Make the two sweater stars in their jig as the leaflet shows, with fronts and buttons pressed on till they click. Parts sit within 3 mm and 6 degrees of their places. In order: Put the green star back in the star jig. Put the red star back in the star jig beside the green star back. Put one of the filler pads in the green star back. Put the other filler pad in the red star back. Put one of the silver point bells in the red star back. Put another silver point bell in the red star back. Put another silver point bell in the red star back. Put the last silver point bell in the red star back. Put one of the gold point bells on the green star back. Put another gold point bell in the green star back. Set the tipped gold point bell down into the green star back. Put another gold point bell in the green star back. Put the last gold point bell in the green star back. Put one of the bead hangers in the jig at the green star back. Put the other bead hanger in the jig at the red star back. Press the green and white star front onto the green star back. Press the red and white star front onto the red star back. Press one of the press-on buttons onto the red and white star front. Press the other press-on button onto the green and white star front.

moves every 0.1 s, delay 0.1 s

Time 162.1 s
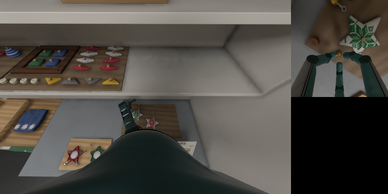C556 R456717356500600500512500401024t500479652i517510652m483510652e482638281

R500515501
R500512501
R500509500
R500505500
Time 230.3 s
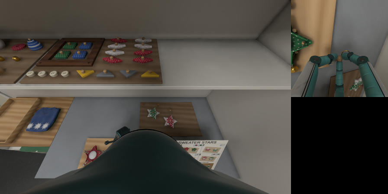C556 R451701294491592538549470582013t500485652i513508652m487507652e506647235

R484499478477535504500
R486505478481531502500
R489510479486526501500
R493510487492517501500
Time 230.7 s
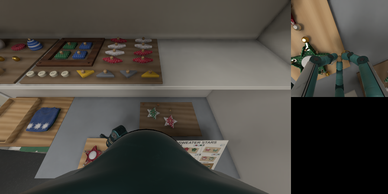C556 R445703284500599513583492556013t500485652i513508652m487507652e505647237

R497508494497507501500
hold
R500502500500500501500
hold
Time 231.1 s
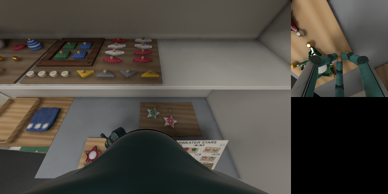C556 R444705282500599510586495551013t500485652i513508652m487507652e505647237

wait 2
R500501500
R500503499
R500507499
R500509500
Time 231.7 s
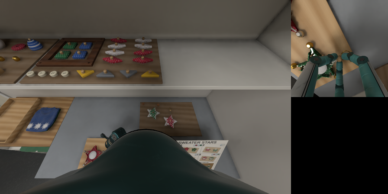C556 R444706282500599511586495551013t500485652i513508652m487507652e505647237

R500509500
R500507500
R500506500
hold
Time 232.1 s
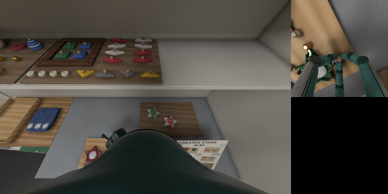C556 R444710282500599510586495551013t500485652i513508652m487507652e505647237

R500501500
hold
hold
R500501500500501499500t500502499i498498499m502498499
R500500500t500501500i499500500m501500500
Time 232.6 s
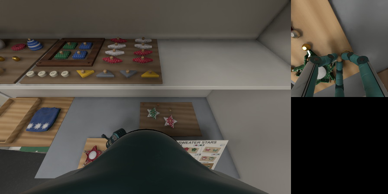C556 R444710282500599511586494550014t500485652i514508652m487508652e505647237

Rt500499500i501500500m499501500
Rt500498500i501501500m498501500
Rt500497500i502501500m498501500
Rt500496500i502501500m497502500
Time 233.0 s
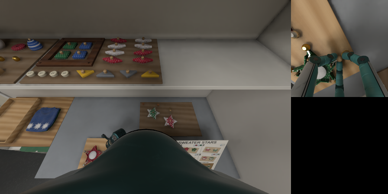C556 R444710282501599511587494550017t500483652i515509653m485508652e505647237

Rt500496500i502501500m497502500
Rt500496500
hold
hold
hold
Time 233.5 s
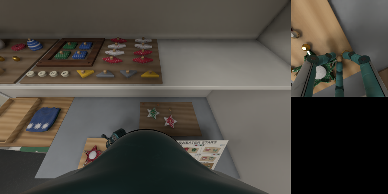C556 R444710282501599511587494550023t500479652i517510653m483510652e505647237

Rt500499501
R500498500
R500494500500499501500t500500501
R502488502500501502500i501500500
R504482505499507503500
R512481515498518504500
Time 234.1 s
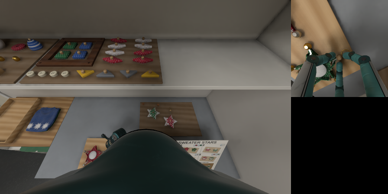C556 R445707282499599510587496548024t500479653i517510653m483510652e506647236

R522483531497533505500
R532490544496540503500
R538499551495537497500
R541504555495532493500
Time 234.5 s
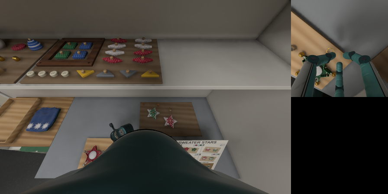C556 R455701297497600506600503504024t500479653i517510653m483510652e502647236

R541503556495530494500
R543502556496529495500
R545501555497527495500
R547501553497524493500
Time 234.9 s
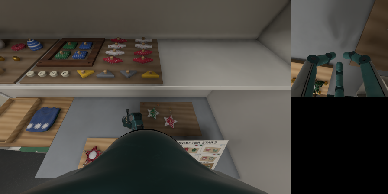C556 R474702319505600497592494461024t500479653i517510653m483510652e497647251

R549501552496521491500
R551501549494520490500
R553499546493521491500
R558499540494524494500
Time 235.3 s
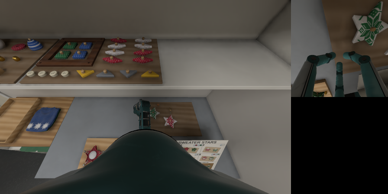C556 R495703340514598485573480435024t500479653i517510653m483510652e500642274

R562499532498527499500
R566500523503529503500
R569502517508530503500
R568504512510529502500
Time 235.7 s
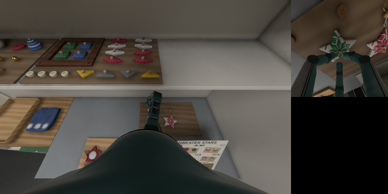C556 R526703353504598481536481409024t500479653i517510653m483510652e511636285

R565505508511528500500
R560505506511525499500
R551506503509522498500
R540505502507517498500
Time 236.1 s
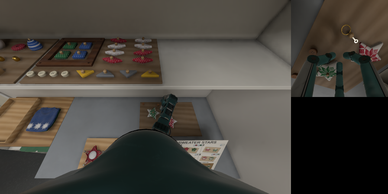C556 R551705356499600495499495400024t500479653i517510653m483510652e521634285

R528504501505512498500
R517502500503507499500
R509501500502503499500
R503500500501501499500
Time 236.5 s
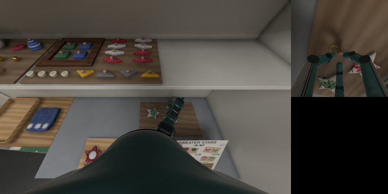C556 R560706356499600500487500401024t500479653i517510653m483510652e524633285

hold
hold
R500500500
hold
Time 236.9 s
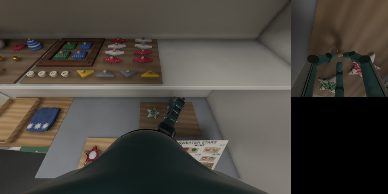C556 R560706356500600500487500401024t500479653i517510653m483510652e524633284

hold
R500507500
R499513501
R499514501
R500512500
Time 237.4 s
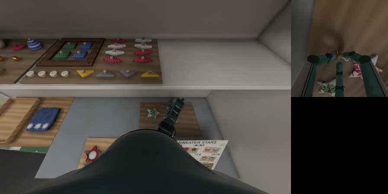C556 R560711356500600500487500401024t500479653i517510653m483510652e524632286

R500509499
R500505500500500500500
hold
hold
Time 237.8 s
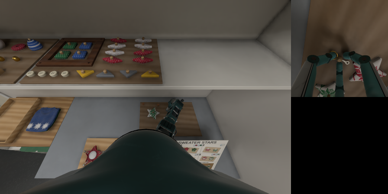C556 R560713356500600500487500401024t500480653i517510653m483510652e525631287

hold
Rt500505500i496497500m504498500
hold
Rt500505500i495497500
Rt500505500i495497500m504498500
Rt500501499i499499499m501500500
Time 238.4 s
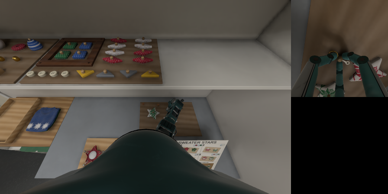C556 R560713356500600500487500401015t500485653i514508653m486508653e525631287

Rt500504498i495497497m505497498
Rt500507496i491495494m509495495
Rt500509496i489494494m511494494
R500499500
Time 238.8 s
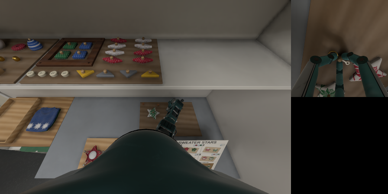C556 R560713356500600500487500401013t500485652i513507652m487508652e525631287

R500496500
R500492500
R500489501
R500489500
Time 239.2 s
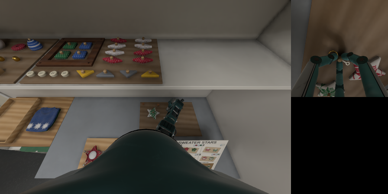C556 R560710356500600500487500401013t500486652i513507652m487508652e524632286

R500491500
R500494500
hold
hold
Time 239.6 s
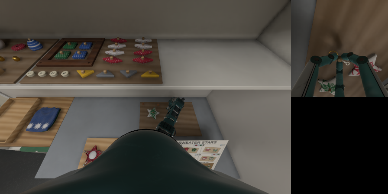C556 R560707356500600500487500401013t500486652i513507652m487508652e524633285

R500500500
hold
R499499501500499499500t500507497i491495496m509495495
R496499502499497498500t500506497i492496496m508496496
R490498506498490496500t500505497m507496496
R481495512497482492500t500505498i493496497m506496497
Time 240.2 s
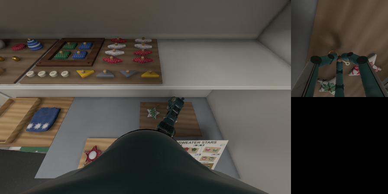C556 R558707358503600499493499400013t500485652i513507652m487508652e523633286

R471493517497473488500i494497497
R462491521496465484500t500505498
R457490524496460481500m506497497
R455490524496458480500
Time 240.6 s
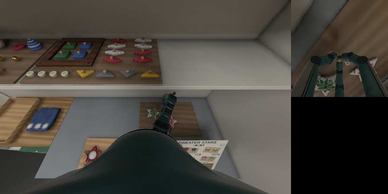C556 R547704365523597499533491406013t500485652i513507652m487508652e514633289

R454492522497458481500
R453493521498458481500
R452496518498459481500
R451498515498459481500
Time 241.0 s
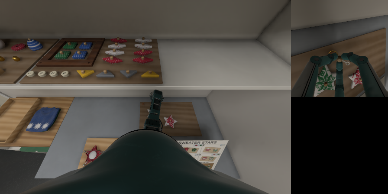C556 R525700376548585521580468449013t500485652i513507652m487508652e503634290

R451499512498459481500
R450501509498459481500
R449501505498459481500
R449502501498459481500
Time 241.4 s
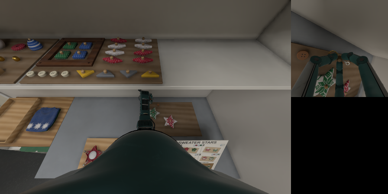C556 R503700381549572549582442502013t500485652i513507652m487508652e495635288

R450502498498459480500
R450501496497459480500
R450500493497459480500
R450500490497459480500
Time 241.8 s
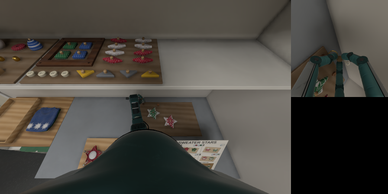C556 R481700380532562572546423545013t500485652i513507652m487508652e488637284

R451500487497460480500
R451499485497460480500
R452500482497460481500
R453501479497461481500
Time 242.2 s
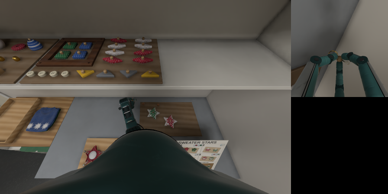C556 R459700374503560580489421560013t500485652i513507652m487508652e482638279

R453501476498461481500
R454501473498461482500
R456502469498461483500
R458502467498462483500t500504498i495497498
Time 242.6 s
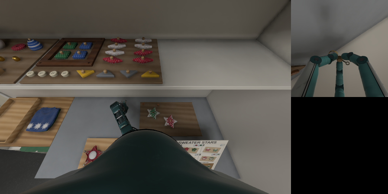C556 R438701362475566571438433540013t500485652i513507652m487508652e478640274

R459501465499462482500
R462501462498462481500
R465501459497462480500
R468499458497462479500
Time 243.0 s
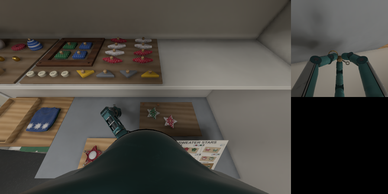C556 R423701348461575553412452504013t500485652i513507652m487508652e474640269

R472498456496462478500
R476496454496463478500
R478496452496463478500
R480496450497463478500
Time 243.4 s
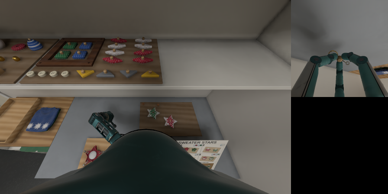C556 R412701328466590527413480455013t500485652i513507652m487508652e468639265

R482497448497463478500
R484499447498463480500
R485503446499463482500
R487506446500463485500
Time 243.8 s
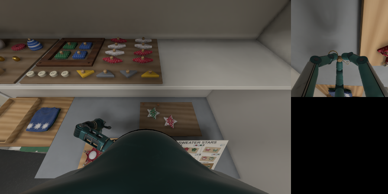C556 R405700305486599510447501415013t500485652i513507652m487508652e464639257

R490508450501466488500
R492509457502470491500
R495508470501478494500
R498507484500489497500
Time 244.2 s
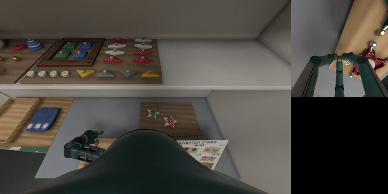C556 R400704284500600509496509401013t500485652i513507652m487508652e464640250

R499506494
R499504499499499501500
hold
R501500501
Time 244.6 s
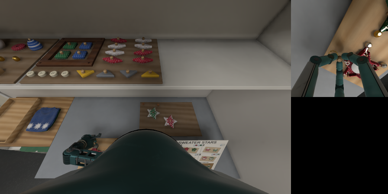C556 R400705282500600509500509400013t500485652i513507652m487508652e465640249

hold
hold
hold
R500501500501501500500
R500503500
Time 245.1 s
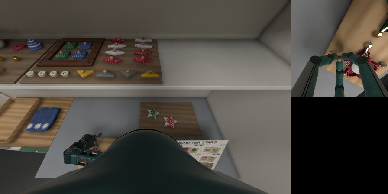C556 R400706282500600509499509400013t500485652i513507652m487508652e465640249

R500506500501500499500
R500509500
R500509500
R500508500
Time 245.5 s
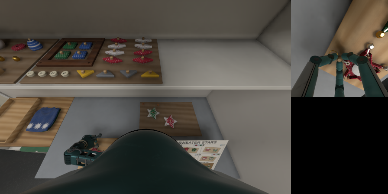C556 R400709282501600510499510400013t500485652i513508653m487508652e463640250

R500505500
R500503500
hold
hold
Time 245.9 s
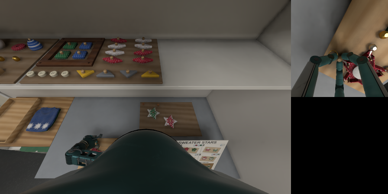C556 R400710282501600510499510401013t500485652i513507652m487508652e463640250

Rt500503499i496497498m504498498
Rt500501499i499499499m501499499
Rt500499500i501500500m499500500
R500500500t500499500i501501500m499501500
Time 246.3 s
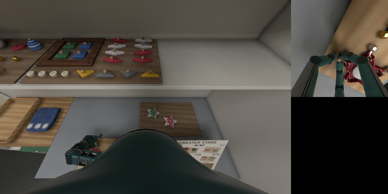C556 R400710282501600510499510401015t500484652i513508652m486508652e463640250

Rt500498500i502501500m499501500
Rt500497500i503502500m498501500
Rt500497500i504502500m497502500
Rm498501500
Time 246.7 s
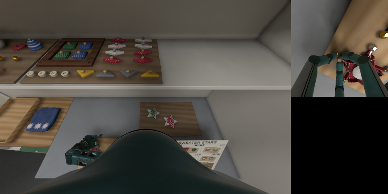C556 R400710282501600510499510401020t500481652i516509652m484509652e463640250

hold
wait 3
R500498500
R500489500
R501480500t500499500
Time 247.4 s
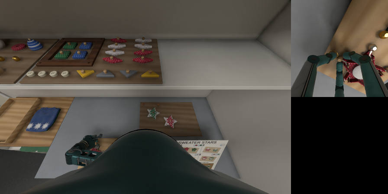C556 R400709282501600510499510401023t500481652i517510652m483510652e464640249

R501481500
R501487500t500499500m499501500
R500493500
hold
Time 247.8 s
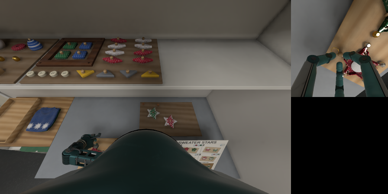C556 R400702282501599510499510401024t500480652i517510652m483510652e465641249

hold
Rt500499500i501501500
Rt500490503i508505503m492505503
Rt500470506i526515506m474515506
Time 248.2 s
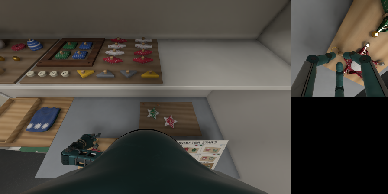C556 R400702282501600510499510401029t500477653i519511653m481511653e465640249

Rt500452503i543525503m457525503
Rt500452497i545526497m455526497
Rt500466494i532518494m468518494
Rt500482495
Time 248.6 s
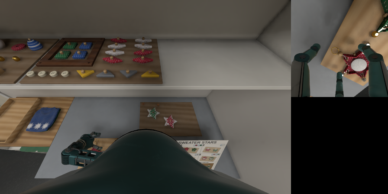C556 R400702282501600510499510401138t500422654i567539655m433539654e465640249

Rt500492498
hold
Rt500500501
R502500501500501500500t500512500i496498500m504498500
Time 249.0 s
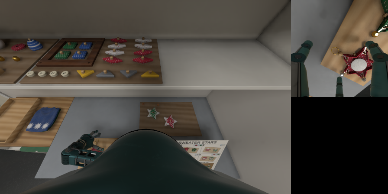C556 R400702282501600510499510401148t500414652i573542652m427542652e465640249

R508499505500502500500t500514500i491495500m509495500
R515497509500504500500i490494500m511494500
R523497514500507501500t500507500i490494500m510494500
R531498518499509501500t500505500i490494500m510494500
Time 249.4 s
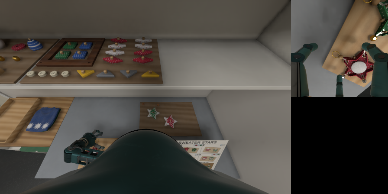C556 R406701286501600510493510401125t500429653i561535653m439535652e469642250

R536498521499511501500t500505500i490494500m510494500
R539498523499513501500t500505500i490494500m510494500
R541498524500515501500t500507500i490494500m510494500
R542499525500516501500t500508500i490494500m510494500
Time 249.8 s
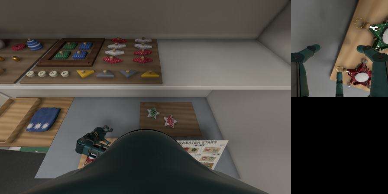C556 R425700297500600508471508405098t500438653i548527653m452527652e480645251

R543499525499516501500t500508500i490494500m510494500
R542500525499517501500t500508500i490494496m510494496
R542500524499518500500t500508500i490494491m510494491
R541500524500518500500t500508500i490494487m510494487
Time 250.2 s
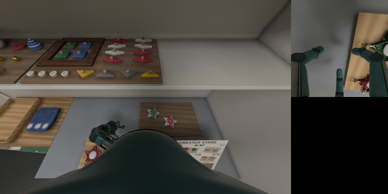C556 R443700307500600506447505415070t500448653i534520647m466520646e487647251

R541499525500518501500t500511497i490494488m510494488
R542500525499518501500t500512492i490494492m510494492
R542500524499518500500t500512489i491495497m509495497
R542500524500519500500t500512487
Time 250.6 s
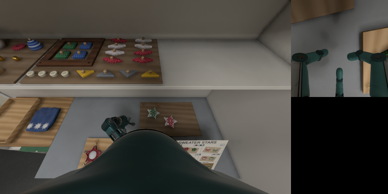C556 R461700318500600504426503432042t500464643i522513637m478513637e491647252

R541500525500519500500t500511491i495497500m505497500
R541500525499518500500t500508496i495497500m505497500
R541501525499518500500t500506499
R542501525499518500500t500505500
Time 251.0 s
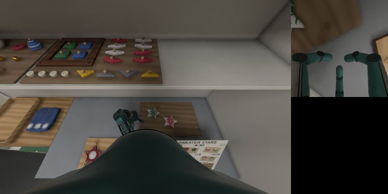C556 R479701328499600503411501455027t500474637i517510637m483510637e491646258

R542501525499517499500t500505500
R542501525499517499500t500502499i499499499m501499499
R541502524500516499500t500503499i496498498m504498498
R539503523500515500500t500503500i500500499m499500500
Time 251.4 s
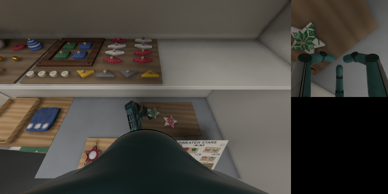C556 R495701337500600501403500475022t500478636i516509636m484509636e493644268

R537504522500513500500t500502499i498499499m502499499
R535504521500512499500t500502500i502501501m498501501
R531505519500510499500
R525506515499508499500
